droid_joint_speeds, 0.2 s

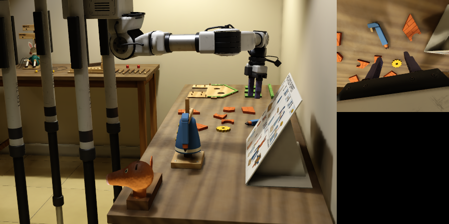R joints 15 92 -95 94 -85 91 55, 686 265 140, -7 -9 -99, 40 -91 6, 60. Torso joints 661. Base. Camera 704 -1696 594, -18 95 -26, 98 18 -2

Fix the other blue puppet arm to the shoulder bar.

[-0.81, -0.33, -0.17, -1.58, 0.53, 0.60, -1.00, 0.46, 0.000, 0.000, 0.000, 0.00]
